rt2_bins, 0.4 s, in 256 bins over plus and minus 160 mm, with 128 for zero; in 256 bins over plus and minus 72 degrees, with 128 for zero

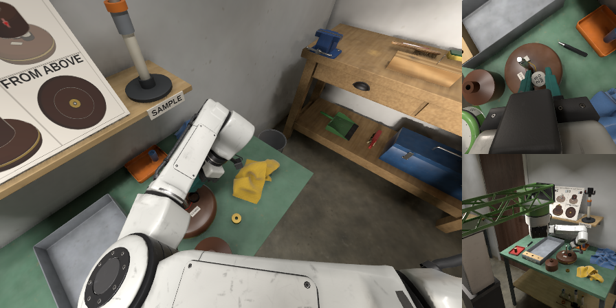R 774 76 136, 20 62 -76, 96 -29 1, 26. Base. Head -40 53. Camera 499 148 632, 46 -38 -80, -64 -77 0

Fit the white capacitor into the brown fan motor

0 122 132 126 128 128 133 216 128 128 128 128 128
